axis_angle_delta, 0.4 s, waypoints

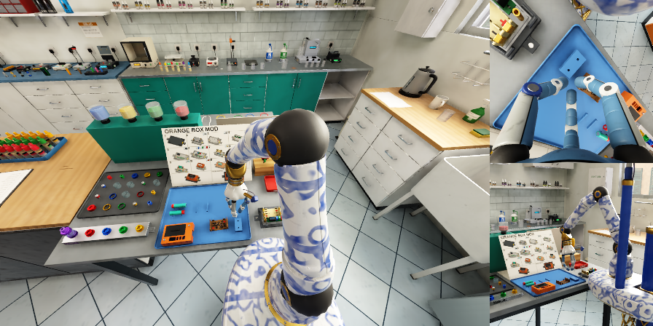R 342 150 77, -31 4 -95, -24 96 12, 14, tips 0 -14 147, 13 7 147, -13 8 147. Base. Camera 19 144 718, 68 -6 -73, -9 -100 0

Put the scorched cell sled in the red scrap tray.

position: -1.3 11.4 -1.3; rotation: -0.18 -0.80 -0.58 22.0; gripper: 1.3; thumb: 0.0 0.1 0.0; index: 0.0 0.0 -0.1; middle: 0.0 0.0 0.0
base: 0.0 0.0 0.0
